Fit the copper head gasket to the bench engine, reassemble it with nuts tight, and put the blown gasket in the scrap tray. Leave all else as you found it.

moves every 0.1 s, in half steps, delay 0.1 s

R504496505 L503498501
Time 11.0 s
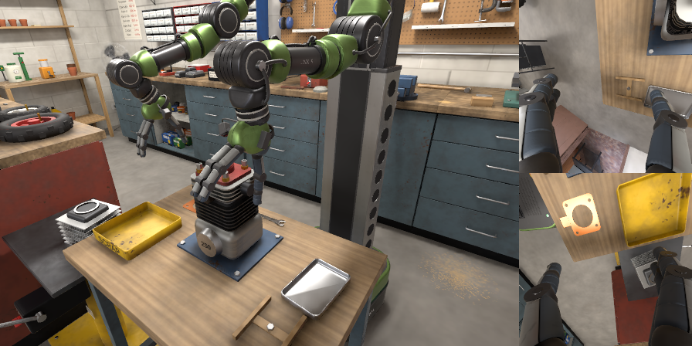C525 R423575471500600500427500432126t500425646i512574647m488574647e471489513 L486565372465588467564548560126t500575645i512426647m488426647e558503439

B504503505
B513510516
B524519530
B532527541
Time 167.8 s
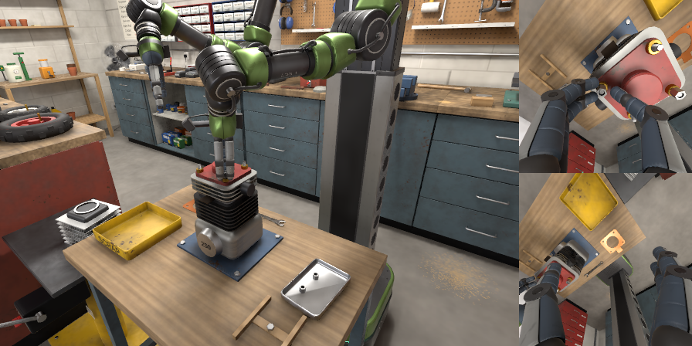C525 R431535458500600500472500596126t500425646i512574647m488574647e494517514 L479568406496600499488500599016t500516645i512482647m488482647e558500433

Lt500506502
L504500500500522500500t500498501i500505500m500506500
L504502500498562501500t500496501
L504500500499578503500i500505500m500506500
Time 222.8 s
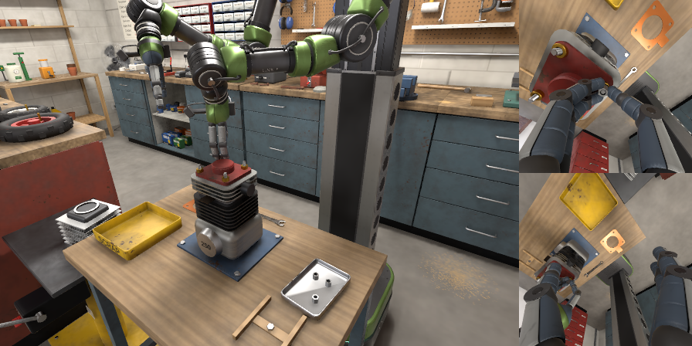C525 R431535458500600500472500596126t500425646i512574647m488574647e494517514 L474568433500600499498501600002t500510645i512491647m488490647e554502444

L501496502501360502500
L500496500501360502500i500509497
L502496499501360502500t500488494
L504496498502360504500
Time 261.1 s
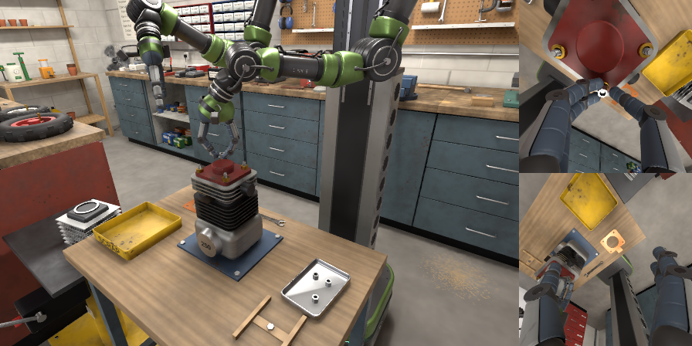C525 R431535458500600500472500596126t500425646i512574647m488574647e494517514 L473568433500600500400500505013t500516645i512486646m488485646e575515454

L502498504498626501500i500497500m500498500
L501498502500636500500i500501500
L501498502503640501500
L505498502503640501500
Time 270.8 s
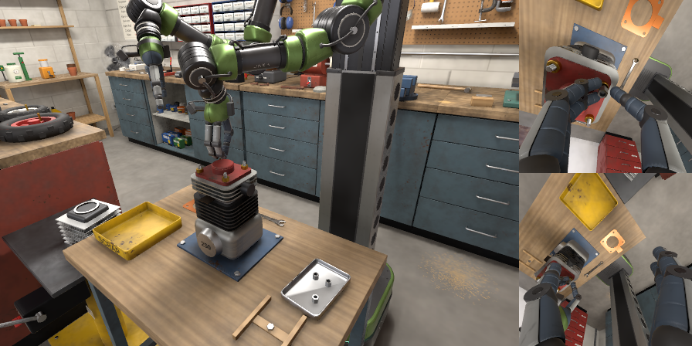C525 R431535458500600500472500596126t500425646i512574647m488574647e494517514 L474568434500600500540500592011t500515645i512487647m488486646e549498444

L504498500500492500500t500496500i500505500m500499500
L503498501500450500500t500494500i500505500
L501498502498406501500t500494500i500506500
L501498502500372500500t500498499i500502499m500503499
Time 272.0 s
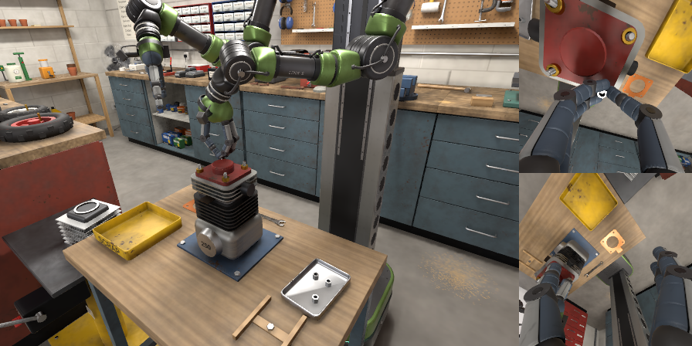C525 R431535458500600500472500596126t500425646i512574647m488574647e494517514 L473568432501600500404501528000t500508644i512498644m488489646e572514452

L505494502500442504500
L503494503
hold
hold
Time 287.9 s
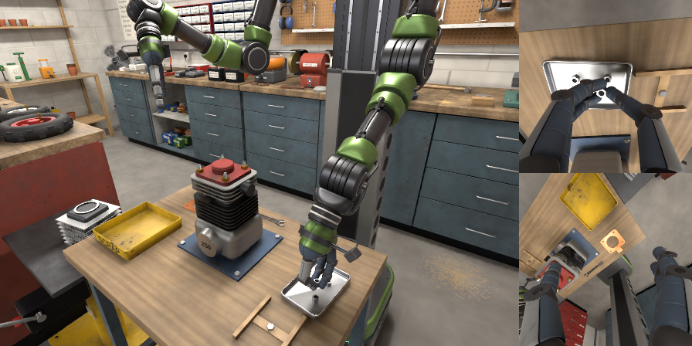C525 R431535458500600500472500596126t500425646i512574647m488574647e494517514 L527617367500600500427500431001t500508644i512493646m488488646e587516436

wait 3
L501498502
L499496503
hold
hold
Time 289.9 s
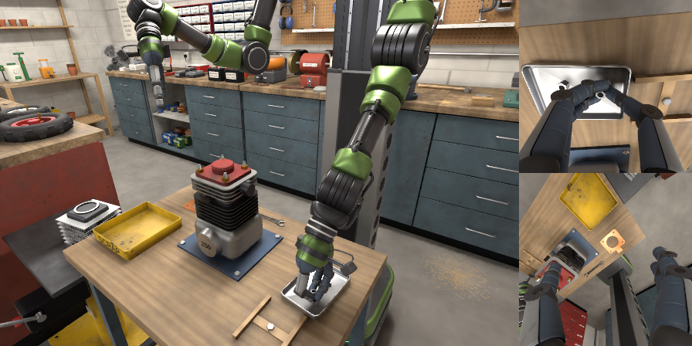C525 R431535458500600500472500596126t500425646i512574647m488574647e494517514 L525624366500600499427499432000t500507643i512497643m488487646e578508425

L502470504
L498454505502502499500
L491442510500506500500
L487442525500512500500
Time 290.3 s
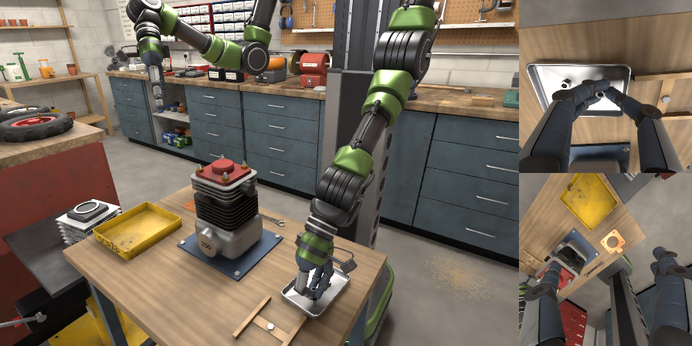C525 R431535457500600500472500596126t500425646i512574647m488574647e494517514 L525622366500600500427500432000t500507644i512497644m488487647e582512430

L479446537500518500500
L477454538500520500500
L478464531500518500500
L487478521
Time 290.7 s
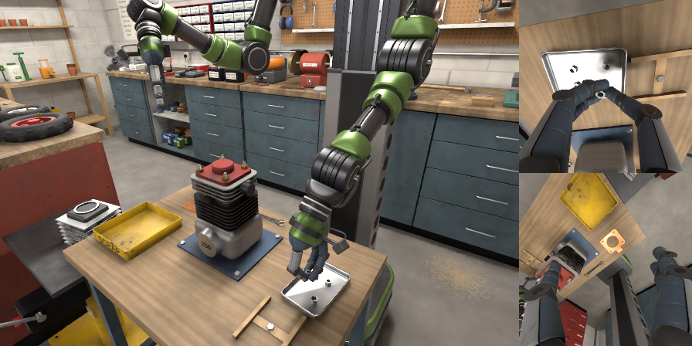C525 R431535458500600500472500596126t500425646i512574647m488574647e494517514 L522613370500600500421500438000t500507644i512497644m488487647e587516438

L492486512501506502500
hold
hold
hold
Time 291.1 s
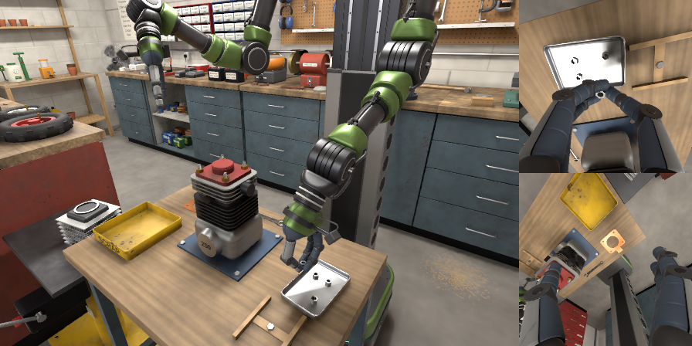C525 R431535458500600500472500596126t500425646i512574647m488574647e494517514 L520610373500600500418500442000t500507644i512497644m488487647e588517440

hold
hold
hold
R503510501e497510499 L502510499e497508497
R503524501e497526499 L503526501i500502499m500506498e497524497
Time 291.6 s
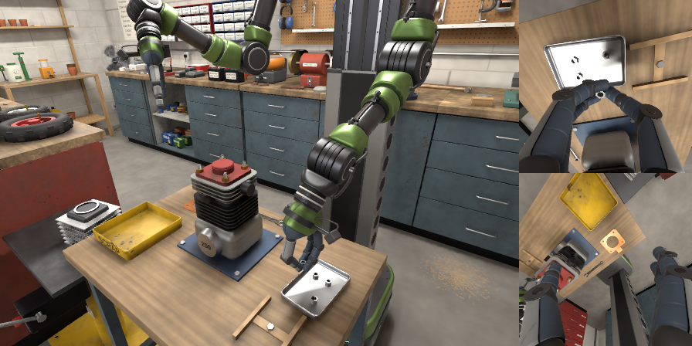C525 R431535458500600500472500596126t500425646i512574647m488574647e494517514 L520610373500600500418500443000t500507644i512497644m488487647e588517440

R503542501e497542499 L503542501e497542497
R503548501e497548497 L501546502e497550499
R503540501e497542497 L501540502e497544499
hold
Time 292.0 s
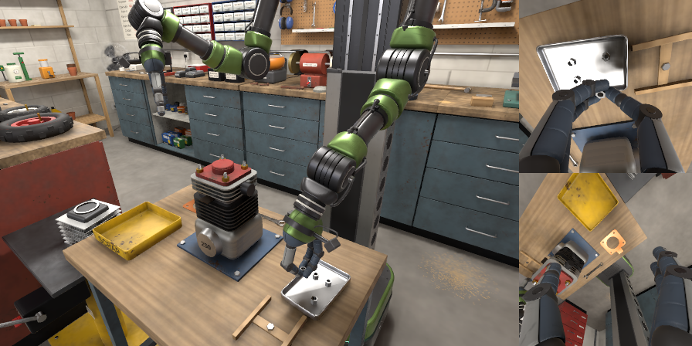C525 R431541458500600500472500596126t500425646i512574647m488574647e494522514 L520616373500600500418500443000t500507644i512497644m488487647e588522440

R503508501
hold
L503500501
hold
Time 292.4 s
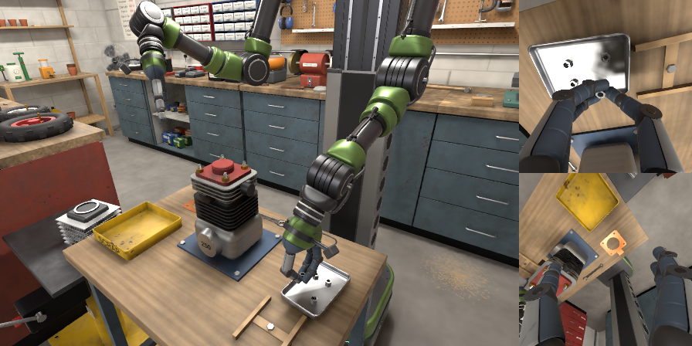C525 R431544458500600500472500596126t500425646i512574647m488574647e494525514 L520619373500600500418500443000t500507644i512497644m488487647e588526440

hold
L501520497
L503540497
L503548497
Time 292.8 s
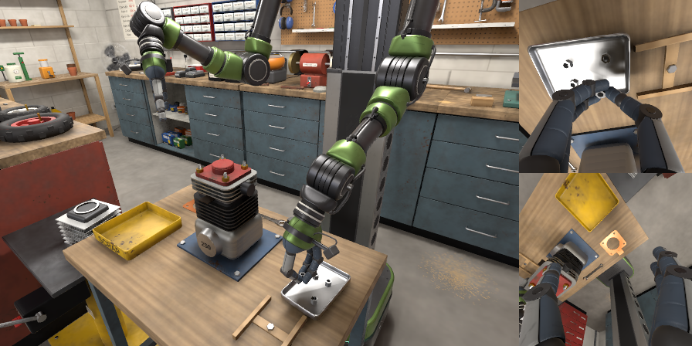C525 R431544458500600500472500596126t500425646i512574647m488574647e494525514 L520619373500600500418500443000t500507644i512497644m488487647e588526440

L503540497
L502524499
hold
hold
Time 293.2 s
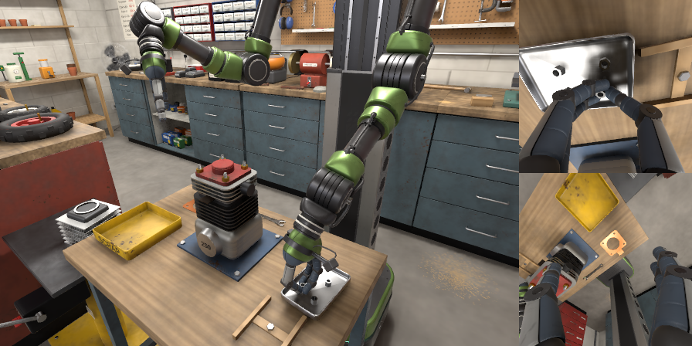C525 R431544458500600500472500596126t500425646i512574647m488574647e494525514 L520626372500600500418500443000t500507644i512497644m488487647e584523435

hold
L503500503499500498500
hold
hold
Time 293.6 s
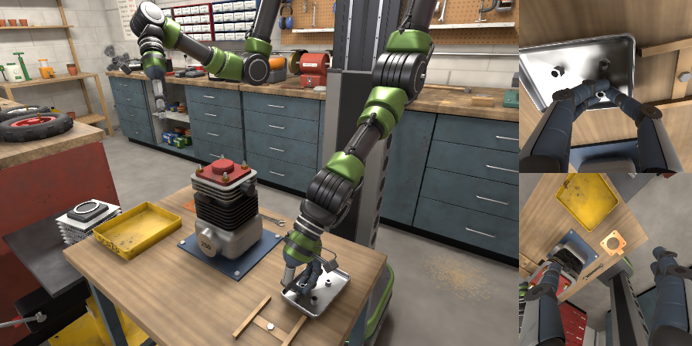C525 R431544458500600500472500596126t500425646i512574647m488574647e494525514 L520627372500600500418500442000t500508644i512497644m488487646e584523435

hold
hold
Lt500497499m500502499
Lt500499500i500500501m500500501
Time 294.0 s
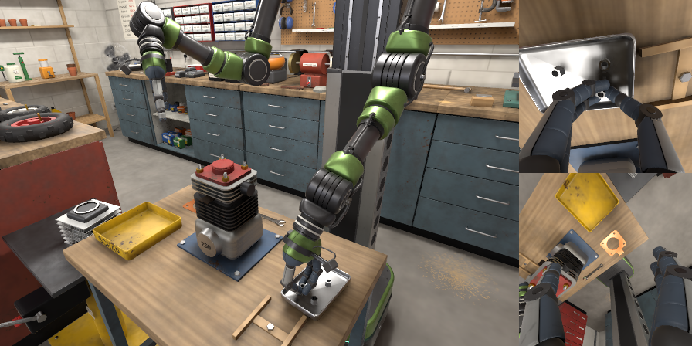C525 R431544458500600500472500596126t500425646i512574647m488574647e494525514 L520627372501600500418500442000t500508644i512497644m488487646e584523435

Lt500502500i500498500m500498500
Lt500503500i500497500m500497500
Lt500504500i500495500m500496500
Lt500507500i500488502m500493500
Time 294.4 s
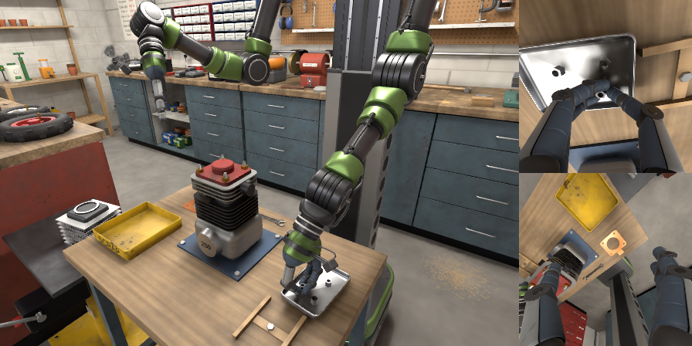C525 R431544458500600500472500596126t500425646i512574647m488574647e494525514 L520627372501600500418500442002t500510644i512497643m488485646e584523435

Lt500507501i500484503m500493500
Lt500506501i500483503m500493500
Li500485503
Li500487503
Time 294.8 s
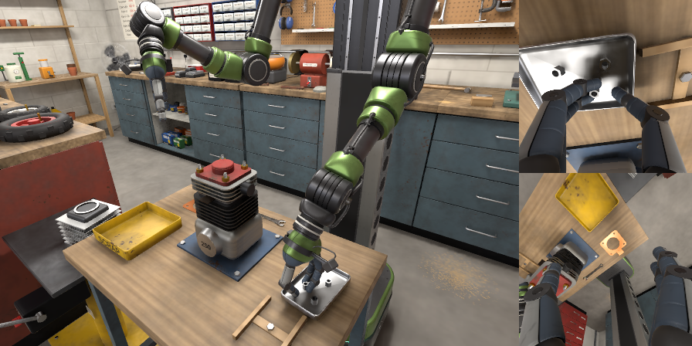C525 R431544458500600500472500596126t500425646i512574647m488574647e494525514 L520627372501600500418500442020t500518645i512484645m488476646e584523435

Lt500499500i500497502m500502500
Lt500495498i500504500m500507499
Lt500490496i500509498m500511498
Lt500489495i500508497m500512497
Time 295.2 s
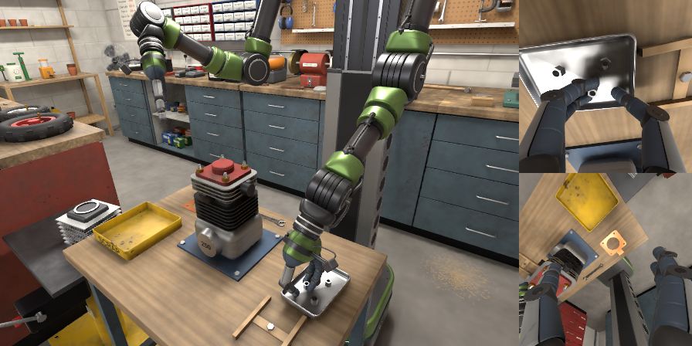C525 R431544458500600500472500596126t500425646i512574647m488574647e494525514 L520627372501600500418501442018t500515644i512485645m488475646e584523435

L500492500t500506502i500494502m500505500
L500476500t500510504i500489504m500502501
L500462500i500487505
L503454501i500489503m500503500
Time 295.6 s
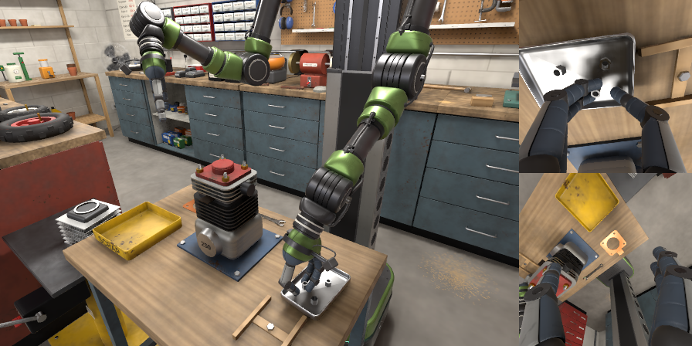C525 R431544458500600500472500596126t500425646i512574647m488574647e494525514 L520625372501600500418500443018t500517645i512486645m488479647e584524436

L503460501i500490502m500505499
Li500491502m500506499
Li500492502m500507499
L500496500m500507498
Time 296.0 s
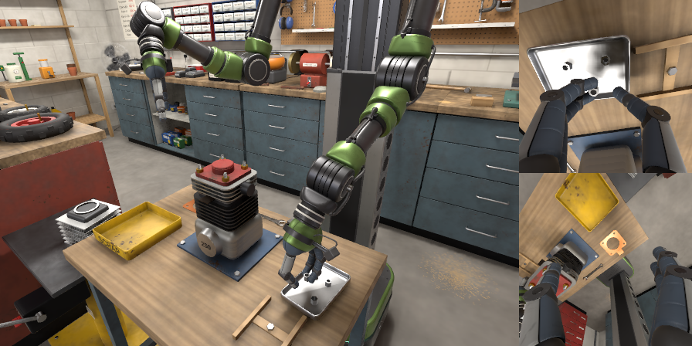C525 R431544458500600500472500596126t500425646i512574647m488574647e494525514 L520619372500600500418500442022t500519645i512480647m488479648e588525439

Lm500506498
Li500502499m500500499
Li500505498m500498500
Li500506498m500497501
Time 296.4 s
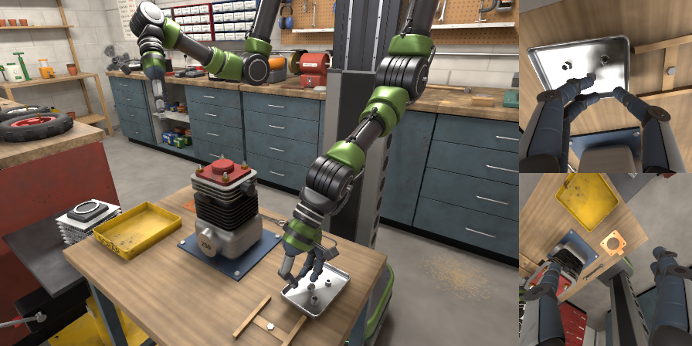C525 R431544458500600500472500596126t500425646i512574647m488574647e494525514 L520619372501600500418500442022t500519645i512476648m488485646e588525439

Lm500497501
R507500497500498500500t500505500i500495500m500495500 L506494500
R525504481500490500500t500512500i500488500m500488500 L516474496
R548510460500480500500t500511500i500489500m500489500 L530450489i500501500
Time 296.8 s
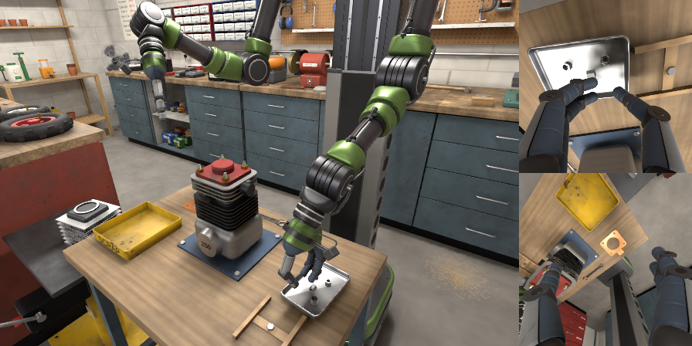C525 R431544457500600500471500596125t500428646i512570647m488570647e494525514 L520619372501600500418500442021t500519645i512481646m488482647e588525439

R575516436500470500500t500511499i500490499m500490499 L547422483500498500500
R595520421500464500500t500511499i500489499m500489499 L558402478500496500500
R606522412500460500500t500511500i500489500m500489500 L566390477500494500500
R609524409500456500500t500512500i500488500m500488500 L568386476500494500500
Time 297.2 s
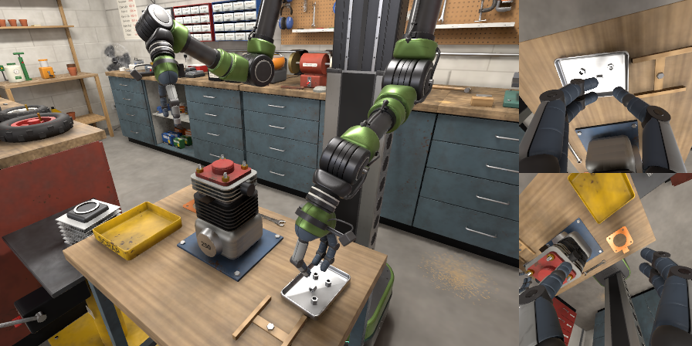C525 R443547447500600501456499590094t500444645i512555646m488555646e497526512 L527607369500600500419500441020t500519645i512481646m488482647e594528444

R610524406500456500500t500503500i500497500m500497500 L568386476500494500500
R608526407497456499500t500511500i500491500m500491500 L568384476
R607524408497458499500t500501500i500499500m500499500 L568384476500496500500
R601524414497460499500t500511500i500492500m500492500 L568384476500496500500
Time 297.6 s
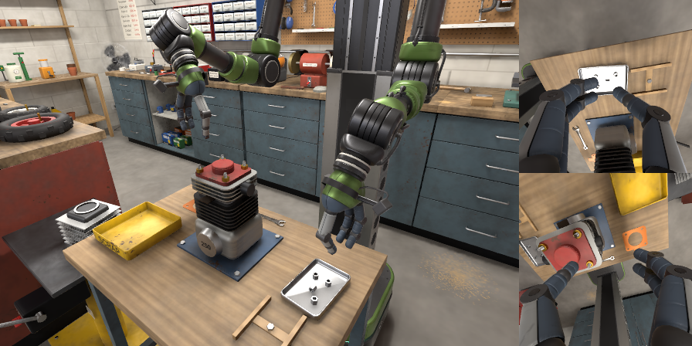C525 R461551432500600501435499576075t500454646i512546647m488546647e502526507 L538588365500600499421499439020t500519645i512481646m488482647e600530448

R585518430499466498500t500501500i500499500m500499500 L568386476502494499500
R565514449499474498500t500509499i500493500m500493500 L567384474502494499500
R541508468500484500500t500498500i500501500m500501500 L567384474
R521504483t500497500i500501500m500501500 L568384476500494500500
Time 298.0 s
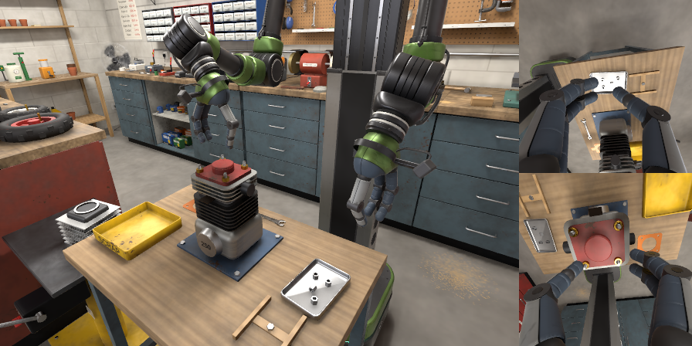C525 R474554421500600501422500563064t500460645i512541647m488541647e504525502 L549569361500600500423500437020t500519645i512481646m488482647e602530448

R510500494498496501500 L566386477
L563392480499494498500
L551408483
L540430487
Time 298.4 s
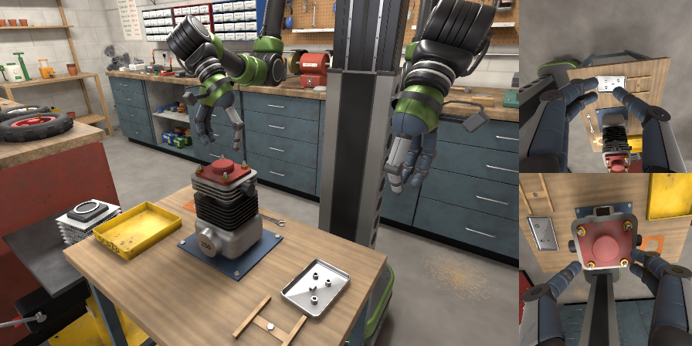C525 R476555419499600500421500561070t500456645i512543647m488543647e505525501 L560551357499600499424499435020t500519645i512481646m488482647e603529444

L525458492
L512478497
hold
hold
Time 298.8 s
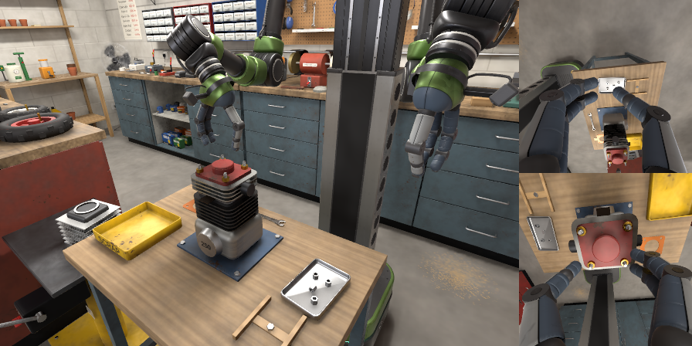C525 R476555419500600500421500561070t500456645i512543647m488543647e505525501 L564544356500600499425500434020t500519645i512481646m488482647e602528440

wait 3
R500500504
L499500503
hold
hold
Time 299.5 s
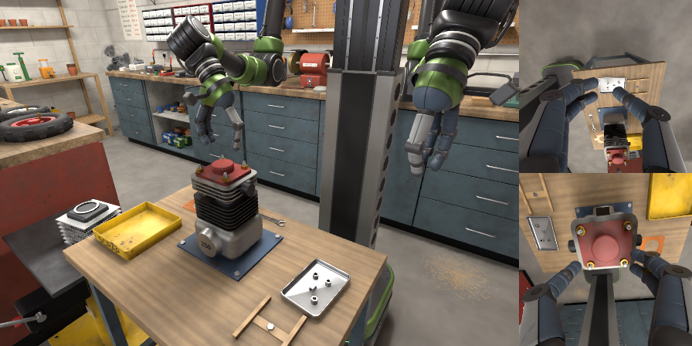C525 R476555419500600500421500561070t500456645i512543647m488543647e505525501 L564544356500600499425500434020t500519645i512481646m488482647e602528440

hold
R499518503
R498536501
R498554501
R500558500
